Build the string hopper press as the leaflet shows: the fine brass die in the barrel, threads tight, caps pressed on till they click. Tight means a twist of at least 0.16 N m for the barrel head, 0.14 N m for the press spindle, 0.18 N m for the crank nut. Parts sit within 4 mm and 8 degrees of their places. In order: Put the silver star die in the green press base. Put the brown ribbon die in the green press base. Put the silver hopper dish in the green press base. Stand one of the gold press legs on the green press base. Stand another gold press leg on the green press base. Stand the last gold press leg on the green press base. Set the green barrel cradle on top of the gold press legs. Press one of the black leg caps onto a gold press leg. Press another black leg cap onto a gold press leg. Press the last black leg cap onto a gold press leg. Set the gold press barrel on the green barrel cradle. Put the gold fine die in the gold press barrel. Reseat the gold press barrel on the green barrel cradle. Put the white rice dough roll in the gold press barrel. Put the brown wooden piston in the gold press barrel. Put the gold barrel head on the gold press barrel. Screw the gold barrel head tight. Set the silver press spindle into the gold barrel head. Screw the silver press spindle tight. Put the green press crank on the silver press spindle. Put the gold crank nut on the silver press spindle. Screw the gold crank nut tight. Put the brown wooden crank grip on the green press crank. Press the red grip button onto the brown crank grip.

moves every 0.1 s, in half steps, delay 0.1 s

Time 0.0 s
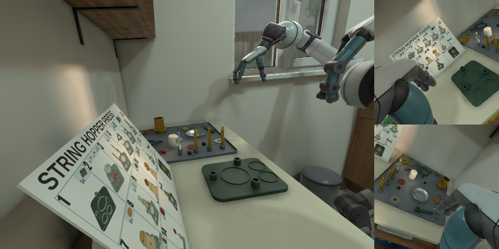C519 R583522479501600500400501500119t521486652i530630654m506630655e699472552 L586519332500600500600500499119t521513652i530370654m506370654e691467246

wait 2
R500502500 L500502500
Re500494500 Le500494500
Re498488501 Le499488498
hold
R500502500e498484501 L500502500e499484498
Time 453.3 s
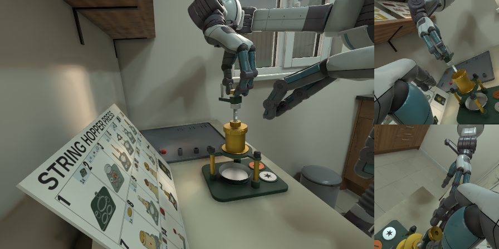C519 R532519365500600500539500408028t521534654i533583655m509583654e572450484 L549531311473590535554544428119t521514652i530370654m506370654e644442197

R500500500502500499500
hold
R500500500t500503500i500498500m500499500
Rt500506500i500494500m500495500
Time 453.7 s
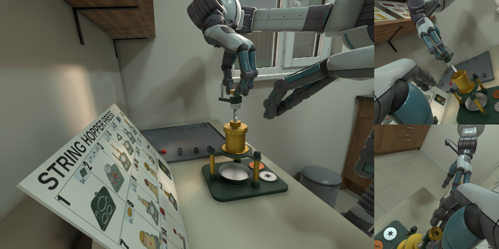C519 R532519365500600501539501408028t521534654i533582655m509583654e572450484 L549531311473590535554544428119t521514652i530370654m506370654e644442197

R501500502500502500500t500506500
R501500502500504500500t500506499i500494499m500495500
R500500500t500501499i500499499m500495500
R500500500500502500500t501506498i500496499m500498499
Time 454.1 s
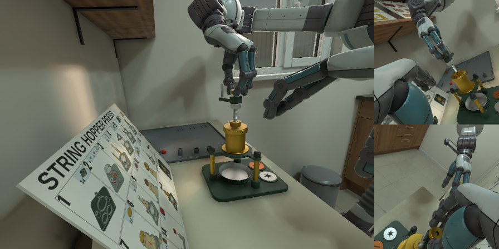C519 R532518365500600501537501407020t521538654i534578655m509578655e572450484 L549531311473590535554544428119t521514652i530370654m506370654e644442197

R500500500500504500500t502512497i499494499m500496498
R498500501500518500500i499494499
R498500501500536500500e521476521
R501500502498554501500i499494498
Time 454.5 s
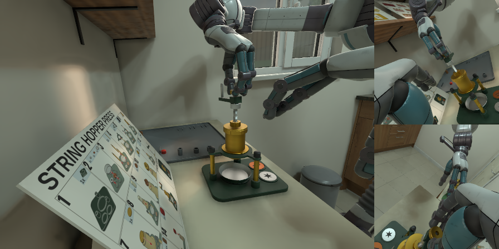C519 R532519365501600501525501403018t521539653i534578655m509578654e574447486 L549531311473590535554544428119t521514652i530370654m506370654e644442197

R501500502498568501500t502512497m500496498e539446530
R501500502498572501500t502513497i499493498m500495498
R502498499498566501500t502514496i498492498m500494498
R502498499498558501500t502514496e529418491
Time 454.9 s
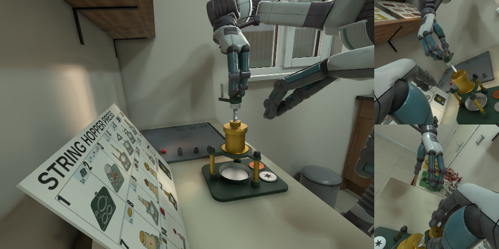C519 R533519365501600501477501403018t521539653i534578655m509578654e581435490 L549531311473590535554544429119t521514652i530370654m506370654e644442197

R502500499500554503500e521434487
R502498499500550503500e513462494
R502500499501548502500
R500500500501550502500
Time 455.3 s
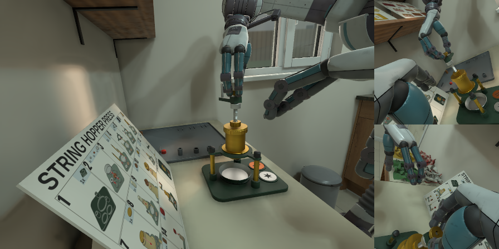C519 R533519365501600501443501418018t521539653i534578655m509578654e584425488 L549531311473590535554545428119t521514652i530370654m506370654e644442197

R502500499501554502500
R502500499501564502500
R502500499500572503500e480484462
R502500499500578503500
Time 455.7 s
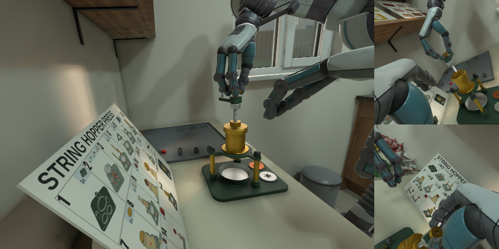C519 R533519365501600500413501451018t521539653i534578655m509578654e582421483 L549531311473590535554544428119t521514652i530370654m506370654e644442197

R500500497501582502500e465472430
R500500497503584500500
R500500497503586500500e461466401
R500500497503586500500
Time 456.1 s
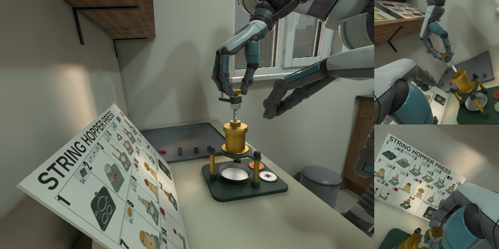C519 R533519364500600499400501508018t521539653i534578655m509578654e575417468 L549531311473590535554544428119t521514652i530370654m506370654e644442197

R500500497503586500500e464476396
R500500497503586500500
R500500497503586500500e469492407
R499502498504584499500
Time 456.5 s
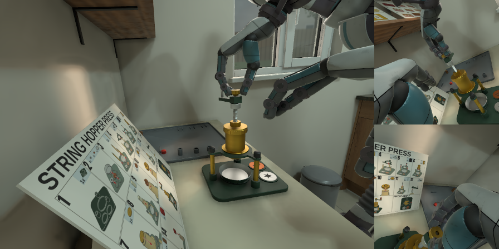C519 R533519364499600499424500565018t521539653i534578655m509578654e568414449 L549531311473590535554544428119t521514652i530370654m506370654e644442197

R499502498503580497500e481492415
R499500498503566497500
R500500500502548499500e495492454
R501502502502528499500
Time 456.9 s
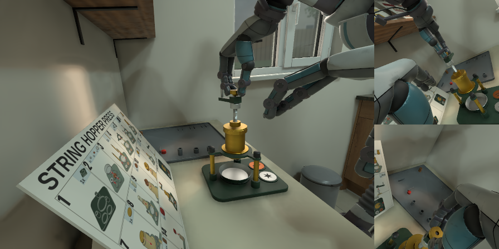C519 R532519364499600500462500592018t521539653i534577655m509578654e565413437 L549531310473590535554544428119t521514652i530370654m506370654e644442197

hold
hold
R500500500500496497500t503511497i499493498m500495498
R500500500502492499500t501504499i500497499m500498499
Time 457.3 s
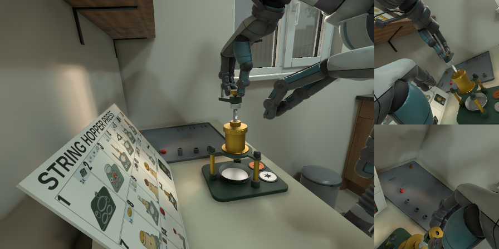C519 R533519364500600501466499594018t521539653i534577655m509578654e565412436 L549531311473590535554544428119t521514652i530370654m506370654e644442197

R500500500500478500500t499500500i500501500m500501500
R500500500500460500500t499500500
R501500502500438500500t499499500i499501500m500501500
R503500500500422500500i500501500m500501500e522490558
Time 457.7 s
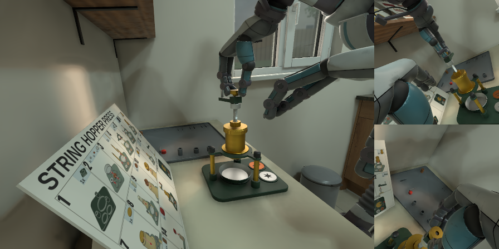C519 R533519364500600501441499581021t521537654i534579655m509579655e567412441 L549531310473590535554544429119t521514652i530370654m506370654e644442197

R501500502500416500500t500498500i500503500m500503500
R501500502500416500500t500495500i500505500m500505500
R503500503499416498500t500495499i500504499e531510596
R501500504497414500500t501497500i500501500m500502500
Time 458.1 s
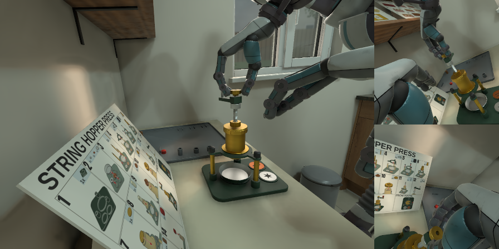C519 R533519364501600502406500533030t521533653i534583655m509584655e572412456 L549531311473590535554545429119t521514652i530370654m506370654e644442197

R500498503497414500500t501500500m500499500e538522605
R500500503497416500500i500499500
R500498503497416500500t500501500e539532593
R500500503497416500500
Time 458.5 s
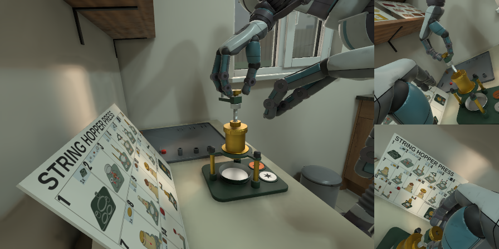C519 R533519365500600502404501473029t521533653i534582655m509583655e579417475 L549531311473590535554545429119t521514652i530370654m506370654e644442197

R497498503497420500500e535518565
R497500503497428497500
R497498500497436497500e512538540
R496500498497442497500
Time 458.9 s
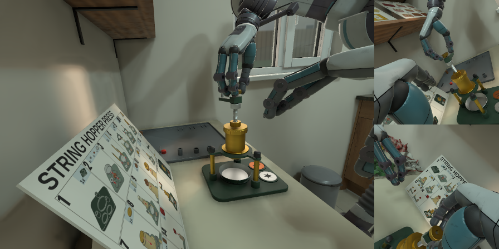C519 R533519365500600502431501428029t521533653i534582655m509583655e584422485 L549531311473590535554545429119t521514652i530370654m506370654e644442197

R496500501497448500500
R496496501497452500500
R498500501499452498500
R498502501500448497500
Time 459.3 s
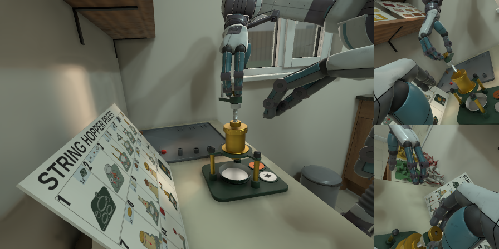C519 R533519365499600501462501408029t521533653i534582655m509583655e583431490 L549531311473590535554544428119t521514652i530370654m506370654e644442197

R498500501500444497500
R497502500500438497500
R499502498500430497500e464566483
R499500498500428497500
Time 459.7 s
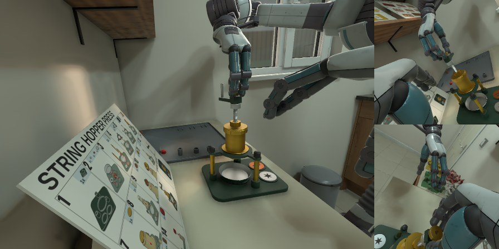C519 R532519365499600501506501400029t521533653i534583655m509583655e577445490 L549531311473590535554544428119t521514652i530370654m506370654e644442197

R499498496500440497500e464536465
R500502497500456497500
R500500497500474497500
hold
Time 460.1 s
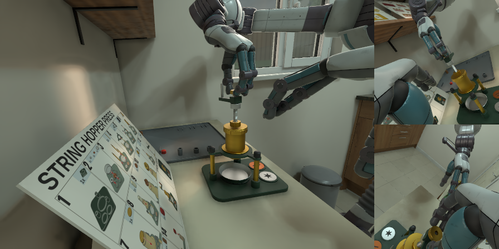C519 R532519365499600500539500408029t521533653i534583655m509583655e572451485 L549531310473590535554544429119t521514652i530370654m506370654e644442197

hold
hold
R502500499502502499500t500502500i500498500m500498500
R502500499t500505500i500495500m500495500
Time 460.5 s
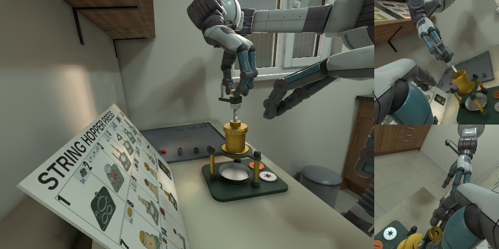C519 R532519365500600501539500408029t521533653i534582655m509583655e571451484 L549531311473590535554544428119t521514652i530370654m506370654e644442197

R500500500500504500500t500505500i500495500m500495500
Rt500505500i500494500m500495500
Rt500500499i500499500m500495500
R500500500500506500500t500503499i499497499m500499499
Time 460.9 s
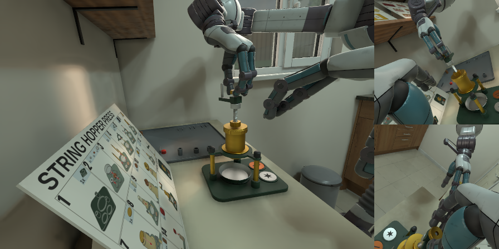C519 R532519365500600501537500407021t521536654i534578655m509578655e572451485 L549531311473590535554544429119t521514652i530370654m506370654e644442197

R500500500500520500500t501509498i499495498m500497498
R500500503500536500500t501514497i499493498m500496497e521476521
R500500503501556502500t502511497i499495498m500496498
R501500502500570503500t502511497i499494498m500495498e539446530
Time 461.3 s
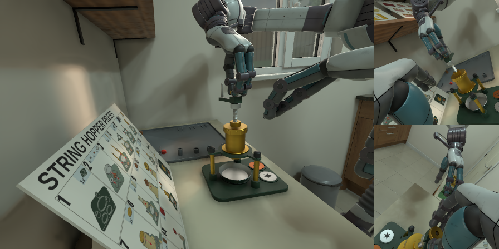C519 R532519365501600502513502401019t521538653i534578655m509577654e575446488 L549531311473590535554544429119t521514652i530370654m506370654e644442197

R503498500498570501500t502511497i499493498e537434518
R503498500497564503500t502513497m500494498
R502498499498558501500i498492498
R502498499498554501500e522426486
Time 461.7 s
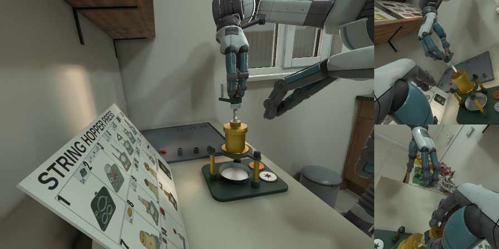C519 R533519365501600501467501406019t521538653i534578655m509577654e582433490 L549531311473590535554544429119t521514652i530370654m506370654e644442197

R502498499498552501500e515442484
R503498500500550503500e506480495
R503500500501552502500
R500500500501558502500
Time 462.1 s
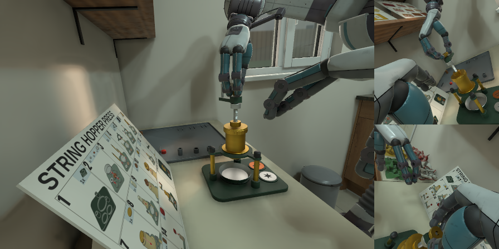C519 R533519365501600501435501424019t521538653i534578655m509577654e583426488 L549531311473590535554544429119t521514652i530370654m506370654e644442197

R502500499501564502500
R502500499500572503500e477486459
R503500497500578503500
R500500497501584502500e463470424
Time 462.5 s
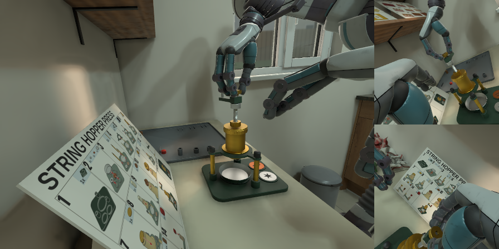C519 R533519365500600500406500465019t521538653i534578655m509577654e579423481 L549531311473590535554544428119t521514652i530370654m506370654e644442197

R500500497501586502500
R500500497503586500500e460466402
R502500496503584500500
R500500497503584500500e463480397
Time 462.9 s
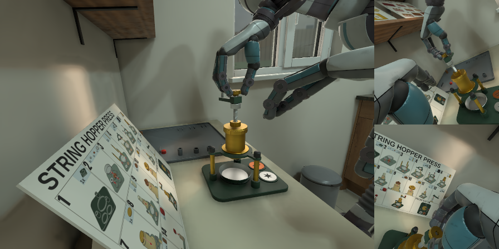C519 R533519364500600499403501526019t521538653i534578655m509577654e572418464 L549531311473590535554544428119t521514652i530370654m506370654e644442197

R500500497503586500500
R500500497503586500500e468494403
R500500497504584499500e476488409
R499500498504578499500e486482417
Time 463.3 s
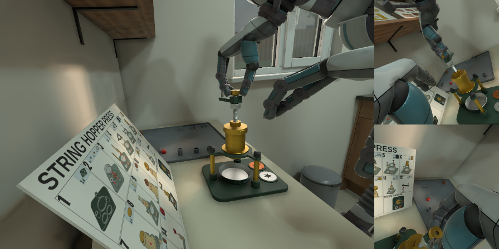C519 R533519364500600499436500576019t521538653i534578655m509577654e566416446 L549531311473590535554544428119t521514652i530370654m506370654e644442197

R499500498503564500500
R500500500502546499500
R498500501502526499500
hold
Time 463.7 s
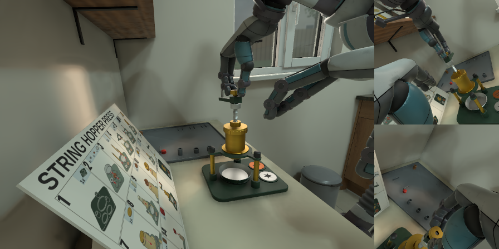C519 R532519364500600500466500594019t521538653i534578655m509577654e564416438 L549531310473590535554544428119t521514652i530370654m506370654e644442197

hold
R502500499
Rt502509498i499495499m499496499
R500500500500498500500t501503500i500498500m500499500
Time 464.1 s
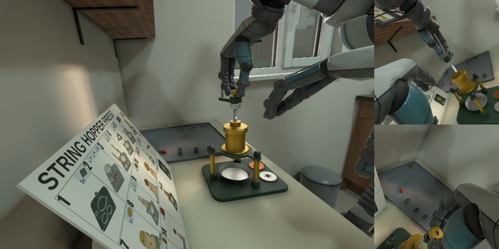C519 R533519364500600501466499594019t521538653i534578655m509577654e564416437 L549531311473590535554544429119t521514652i530370654m506370654e644442197

R500500500500492500500t500499500i500500499m500501500
R500500500500476500500i500501500
R502500499502460499500t500499500m500501500e510490523
R503500500500440500500i500501500m500501500
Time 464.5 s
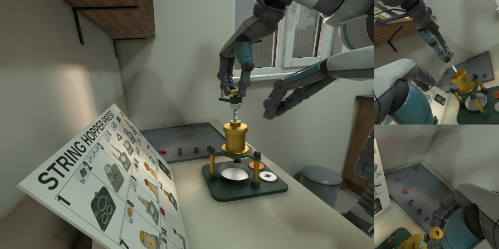C519 R533519364500600501451499587022t521536653i534580655m509579654e565415440 L549531311473590535554544429119t521514652i530370654m506370654e644442197

R503500500500424500500t500497500i500503500m500503500e522490558
R501500502500416500500m500504500
R500498503500416500500m501504499e527504583
R501500504497416500500m500502500e532512594
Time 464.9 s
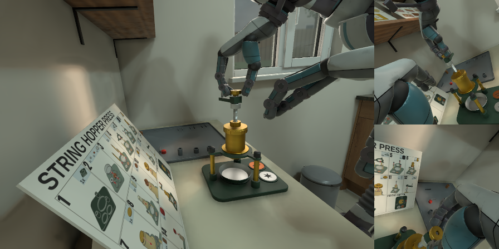C519 R533519364500600502412499547028t521534653i534583655m509583654e569414453 L549531311473590535554545429119t521514652i530370654m506370654e644442197

R500500503497416500500
R500500503497416500500m500499501e537524600
R500498503497416500500m500499500
R501498504497416500500e542528591
